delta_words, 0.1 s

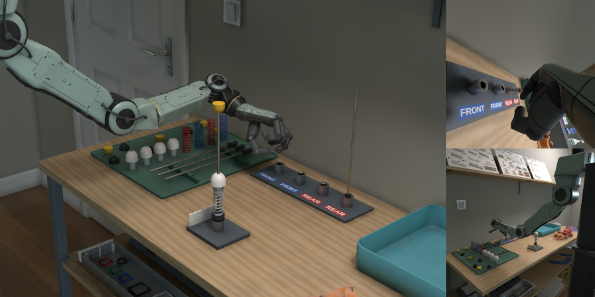R 152 845 1884, 22 80 -55, 96 -29 -4, 7, tips 22 37 128, 24 75 130, 8 52 89, -13 48 80. Base. Camera 947, 0 40 92, 100 -1 0

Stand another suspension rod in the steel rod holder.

R left 22 down 6 away 15 tipaway 6 cw 6 tipleft 1 open 1t500499500i500500500m500500500r500500500 B500500500
